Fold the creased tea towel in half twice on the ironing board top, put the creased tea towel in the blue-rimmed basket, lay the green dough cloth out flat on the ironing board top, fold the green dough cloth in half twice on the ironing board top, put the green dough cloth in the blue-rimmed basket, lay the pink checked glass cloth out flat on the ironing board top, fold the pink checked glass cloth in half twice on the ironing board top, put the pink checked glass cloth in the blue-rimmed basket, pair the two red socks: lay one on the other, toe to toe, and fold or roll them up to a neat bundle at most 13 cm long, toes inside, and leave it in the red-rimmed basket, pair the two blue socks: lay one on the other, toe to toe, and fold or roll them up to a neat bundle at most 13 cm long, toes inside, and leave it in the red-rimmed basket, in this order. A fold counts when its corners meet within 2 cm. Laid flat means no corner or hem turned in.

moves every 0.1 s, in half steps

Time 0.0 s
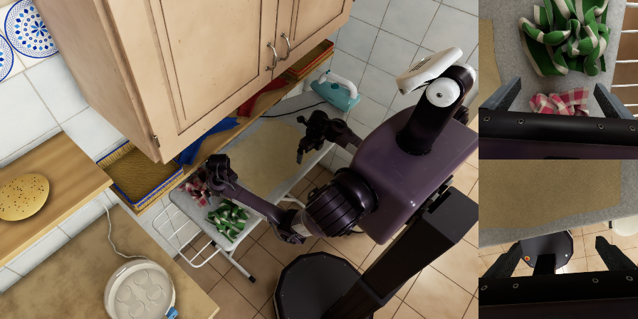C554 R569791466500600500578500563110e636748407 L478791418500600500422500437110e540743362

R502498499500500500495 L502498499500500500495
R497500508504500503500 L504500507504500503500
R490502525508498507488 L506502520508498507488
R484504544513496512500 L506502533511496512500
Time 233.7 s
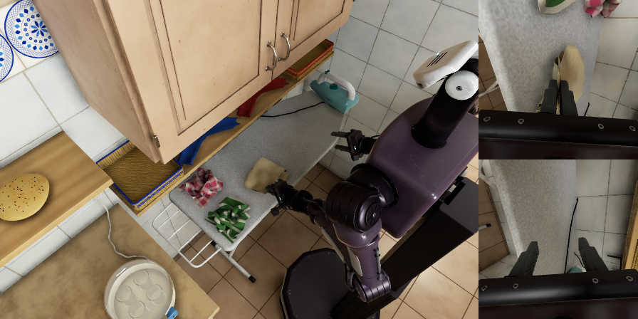C554 R597784482436549559464413534060e698704461 L524801430450562561461422549004e586740319

L504522473491500491500
L503522476492500493500
L503520479493500495500
L503516480493500495500
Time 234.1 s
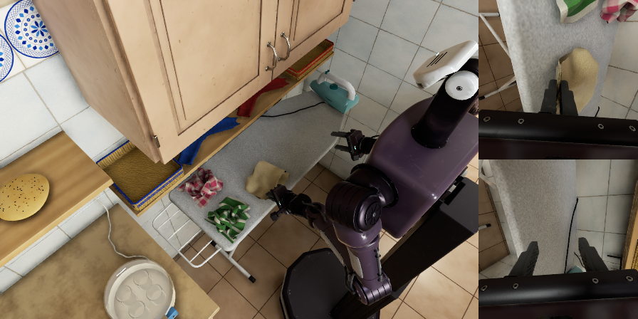C554 R597784482436549559464413534060e698704461 L525806426454568557458427553004e586739317

L503514483494500496500
L501510488496500497500
hold
hold
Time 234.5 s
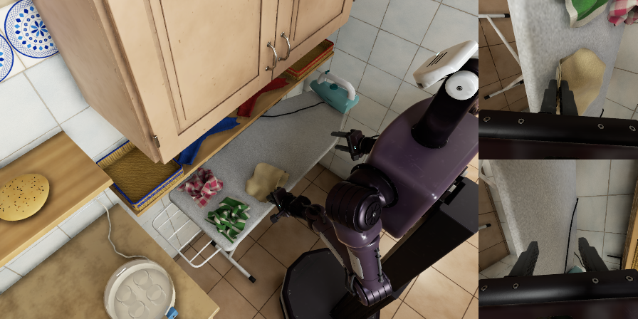C554 R597784482436549559464413534060e698704461 L525808424455570556456428554004e586739317

hold
hold
R497500490
R495504485503500501500 L501500497500500500500
R492508479504500503500 L501498497502502504500
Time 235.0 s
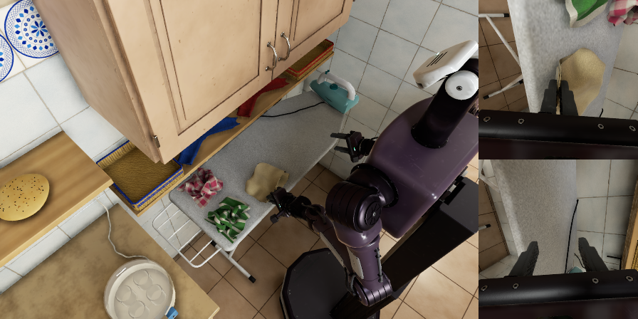C554 R596785480435548559464413533060e698706460 L525808424454569556457428554004e586739317

R488508477505498504500 L503498496505504504500
R487510475505498506500 L503498496506504504500
R485512471505498506504 L504498498506502504500
R486514469505496506500 L505498497506502504500
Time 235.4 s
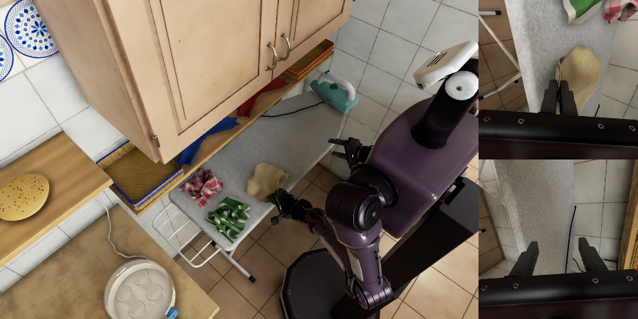C554 R593788474432543559468410529060e696713456 L526807424453565560460424551004e585739315

R487514471505496506500 L505496497507504505500
R485514471505498506500 L505496497507504505500
R485514471505498506500 L505496497507504505500
R487514471505498506500 L506496495507504505500
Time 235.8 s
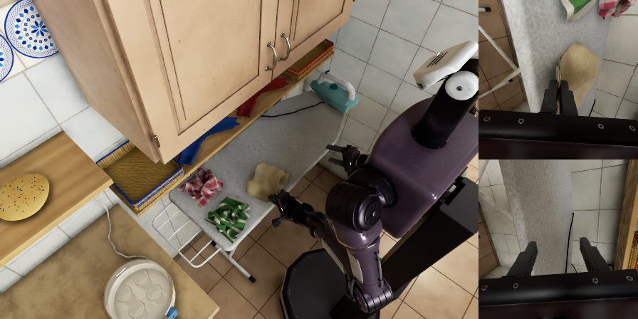C554 R590791468429537560472407525064e694720451 L527807424453559565465419548004e585738312

R487514471505498504506 L506498495507502505500
R487514471505498506500 L506498495507502505500
R487514471505496506500 L508496494507504505500
R487516471505496506500 L509496495507504505500
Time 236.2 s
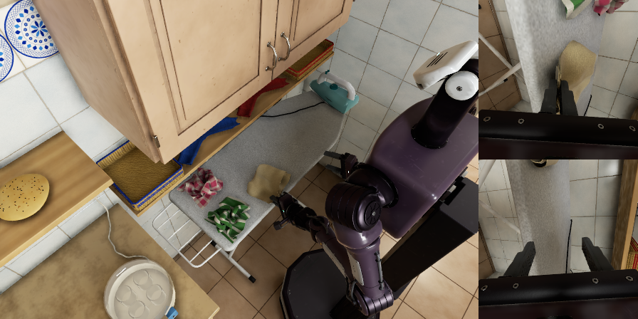C554 R587795462426532559475405520070e691725445 L528806423452554569469416544004e584737310

R486516473505498506500 L509496495508504507500
R486516473505498504500 L509496495510504506500
R486516473505498504500 L508498494509504504500
R488516472505498506500 L508498494510504506500
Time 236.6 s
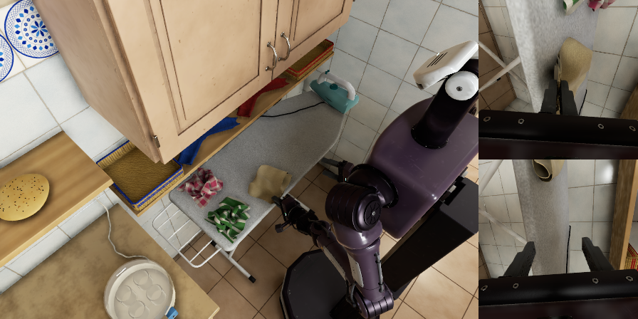C554 R584798457424526559479404516070e687731440 L530806422452547574474412540004e584736308

R488516472506498508500 L511498495511504508500
R488516472506498508500 L512498494513506507500
R488516472506498508500 L514500493513506507500
R487516475506498508500 L513500491513506509500
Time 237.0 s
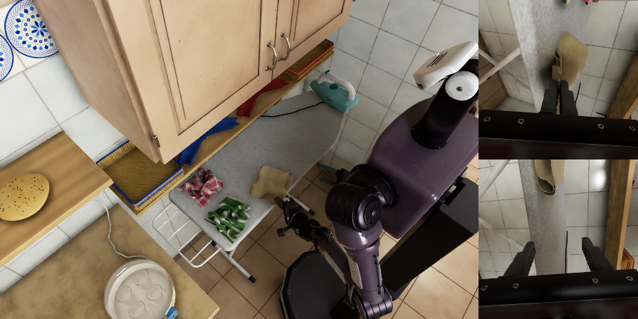C554 R581802451421518559486402511070e682736434 L533806421452538580481407532004e583735306

R487516475505498506500 L515502490513506509500
R487518475505498506500 L517504489515506508500
R489518474505496509500 L517506489515506508500
R489518474505496509500 L519506488513506507500
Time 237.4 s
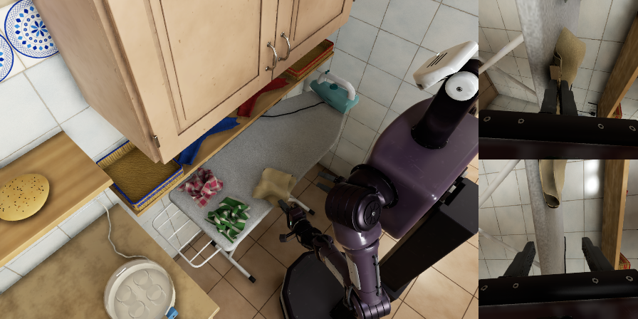C554 R579806445419511558491401507070e676740427 L537807419454526585488403523004e581735306

R487518475506498508500 L520506487513506507500
R488516477505500506500 L520506487513506507500
R492516479505498504500 L517506489513506507500
R495512485505498504500 L513504491509506504500
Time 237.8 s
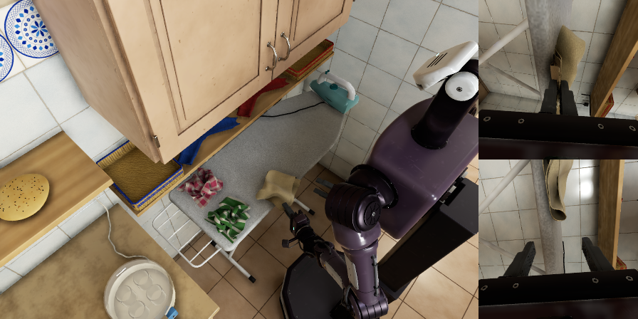C554 R576810441418505557496400503070e669744420 L541809416457516589493401514004e580736306

R495508489 L511502495506504504500
R496506493501500502500e494502483 L507500496
R501502497
hold
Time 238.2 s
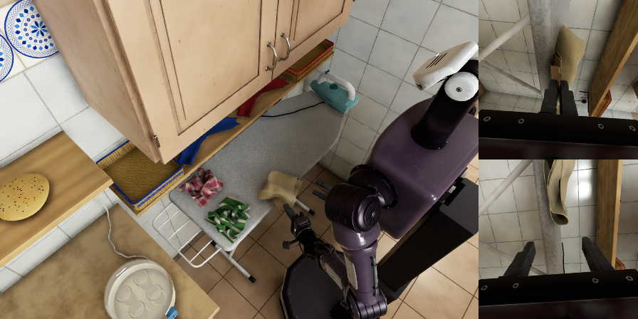C554 R576811440418503557497400502070e667745416 L542809416458514590495401513004e579736306

hold
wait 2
R501500502 L501500502
hold
R503500501
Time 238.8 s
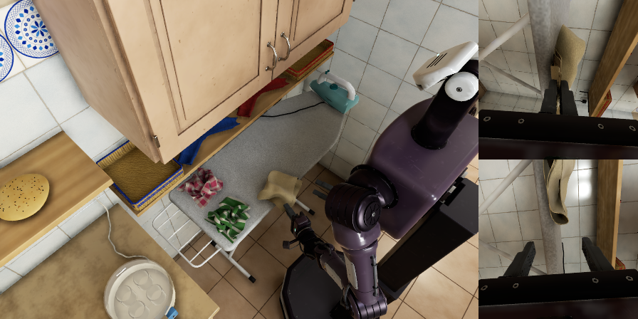C554 R576811440418503557497400502070e667745416 L542809416458514590495401513004e579736306

R503500501
hold
hold
R483498497499502498500
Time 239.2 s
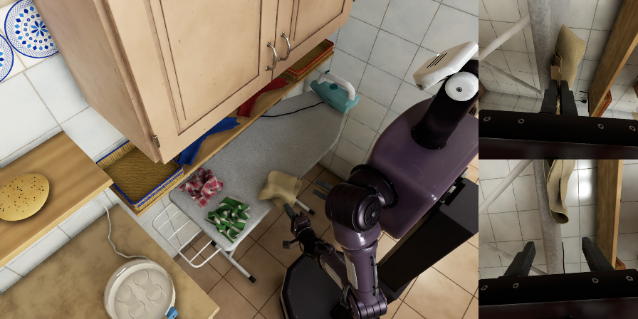C554 R576811440418503557497400502070e667745416 L542809416458514590495401513004e579736306

R465498498499504498496
R458498501497504499500
R461498507496502497500
R465498511498502496500
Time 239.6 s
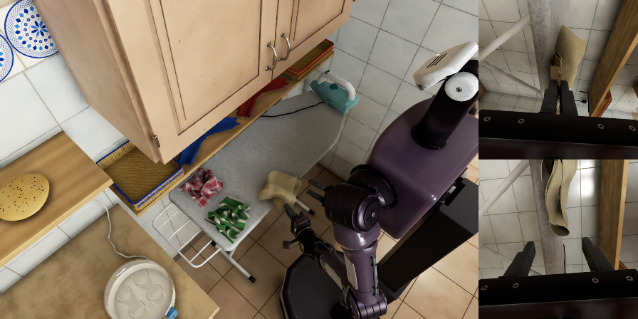C554 R567811441419506559496400504065e663746416 L542809416458514590495401513004e579736306

R468500512499502498495
R469500518
R472500519
R481500512
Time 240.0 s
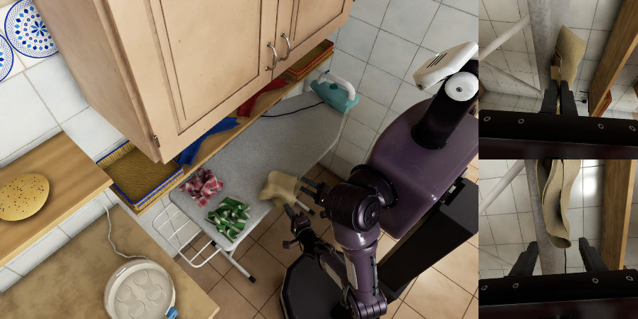C554 R560811445420506560495400504060e658747417 L542809416458514590495401513004e579736306

hold
hold
hold
hold
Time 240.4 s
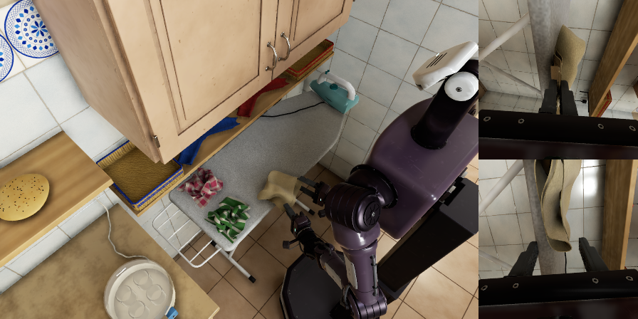C554 R560811445420507560495400504060e657747417 L542809416458514590495401513004e579736306

hold
R501498497
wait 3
R502500499500500500490
hold
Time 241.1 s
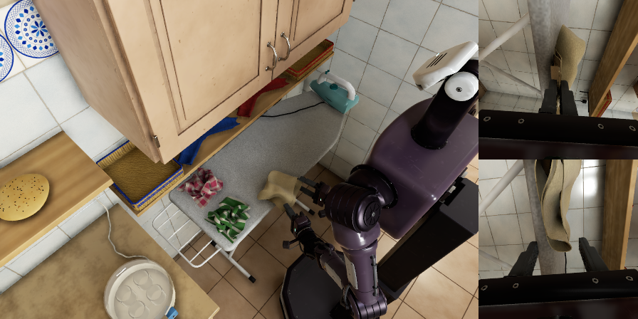C554 R560811445420507560495400504060e658747417 L542809416458514590495401513004e579736306

hold
hold
hold
hold
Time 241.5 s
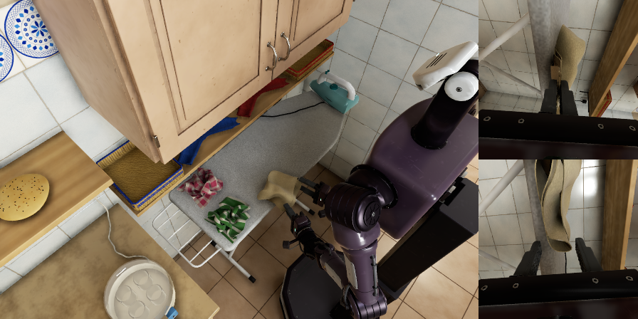C554 R560811445420507560495400504050e657747417 L542809416458514590495401513004e579736306

R502498499500500500490
hold
hold
hold
R502500499500500500490
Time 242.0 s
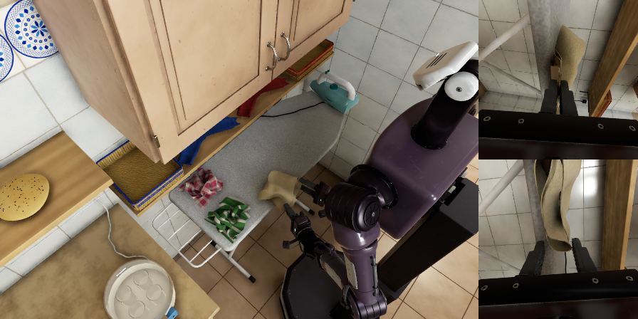C554 R560811445420507560495400504040e658747417 L542809416458514590495401513004e579736306

hold
hold
hold
R500498500500500500490
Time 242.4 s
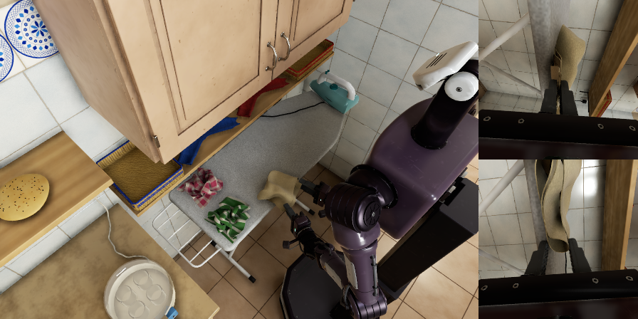C554 R560811445420507560495400504024e658747417 L542809416458514590495401513004e579736306

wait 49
R502500499500500500490
hold
hold
hold
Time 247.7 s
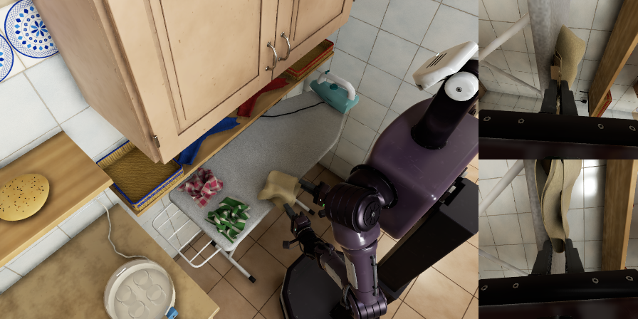C554 R560811445420507560495400504013e658747417 L542809416458514590495401513004e579736306

hold
hold
R502498499500500500493
R502498499500500500493
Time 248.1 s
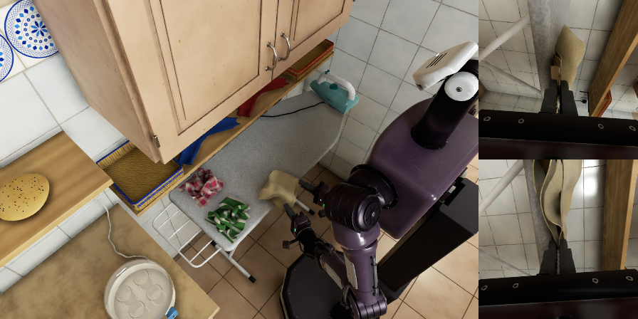C554 R560811445420507560494400504003e658747417 L542809416458514590495401513004e579736306

hold
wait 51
R508496494 L503500492503498501500
R514494488 L505500484504494503500
R519496484 L506500481504492503500
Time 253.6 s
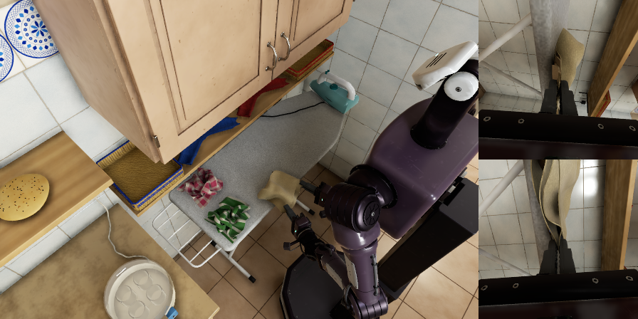C554 R561811444420507560494400505003e659746417 L542809414456513589495401511004e581736306

R519496484501500502500 L506502481504492503500
R519496484 L506502481504494503500
R518498482 L505502484503494501500
R516500483 L503502485503492501500
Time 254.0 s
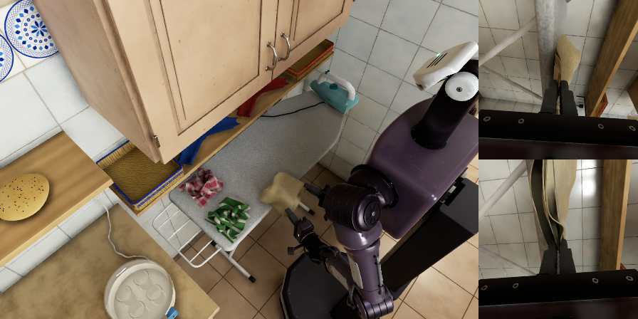C554 R565810440420507560495400504003e662746415 L543810410451510587495401509004e584735307

R516502483501500502500 L506502486503494501500
R516504483 L507504487503494501500
R512504485501500502500 L505504488
R507502492 L504502494501498502500
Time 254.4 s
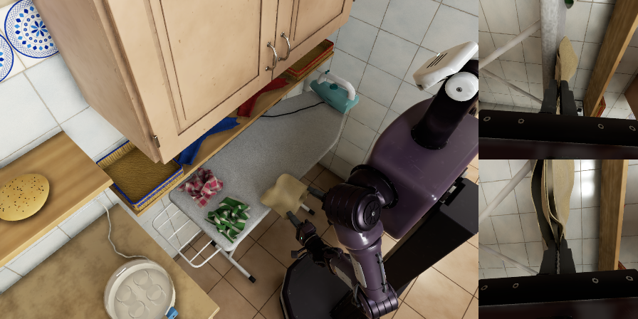C554 R568811436420505560496400504003e662746413 L544811408448509585496400507004e586735308

R503500496
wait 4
R500500500
hold
hold
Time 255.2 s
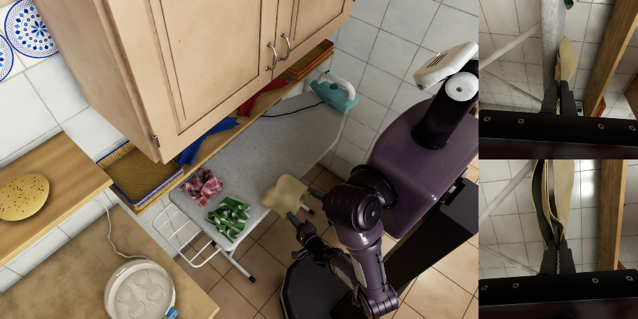C554 R568811436420505560496400504003e662746412 L544811408447508585496400507004e587735308

R501500502
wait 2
R501500497502500499512
R503502496502500499528
R503504496
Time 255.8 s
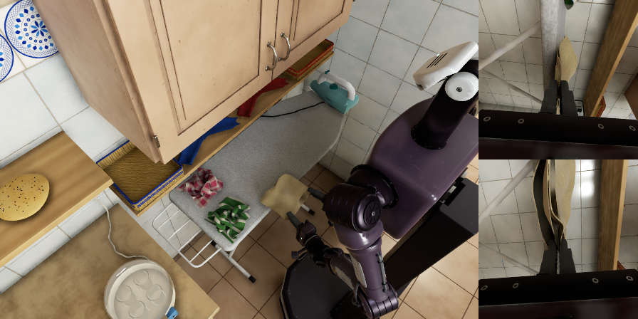C554 R569812436420505560496400503004e661746412 L544811408447508585496400507004e587735308

R504504498498500501540
R502502499498500501536
R502502499500500500537
hold
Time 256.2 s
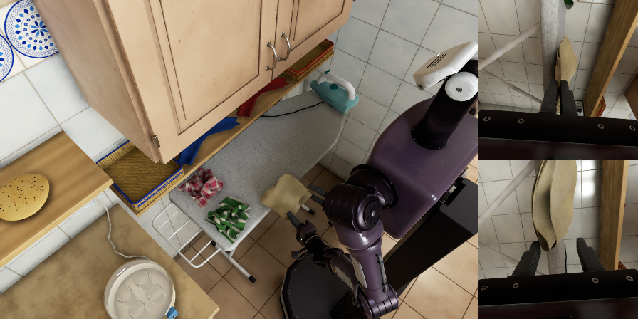C554 R569812436420505560496400503061e661746411 L544811408447508585496400507004e587735308

R500502500
hold
hold
hold
R499510498501500502504
